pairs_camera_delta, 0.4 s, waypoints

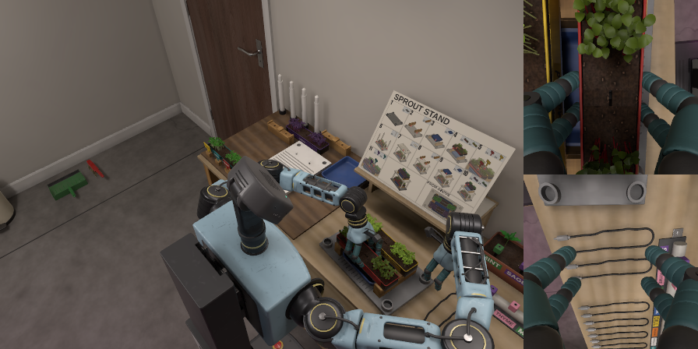R 513 282 1148, 10 71 70, 85 -43 32, 66, tips 19 -41 131, 19 41 131, -19 41 131, -19 -41 131. L 343 269 1341, 28 86 42, -84 43 -32, 52, tips 19 34 131, 19 -34 131, -19 -35 131, -19 34 131. Base. Camera 1254, -10 -71 -70

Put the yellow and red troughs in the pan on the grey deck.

R: position x=+0 y=+0 z=+0 rotation rx=-0.1 ry=+0.0 rz=+0.0 grip=+1 thumb thumb_x=+0 thumb_y=+0 thumb_z=+0 index index_x=+0 index_y=+0 index_z=+0 middle middle_x=+0 middle_y=+0 middle_z=+0 | L: position x=+1 y=+0 z=+0 rotation rx=-0.1 ry=+0.0 rz=+0.0 grip=+15 thumb thumb_x=+0 thumb_y=+8 thumb_z=+0 index index_x=+0 index_y=-8 index_z=+0 middle middle_x=+0 middle_y=-8 middle_z=+0 ring ring_x=+0 ring_y=+8 ring_z=+0 | base forward=+0 left=+0 turn_left=+0.0
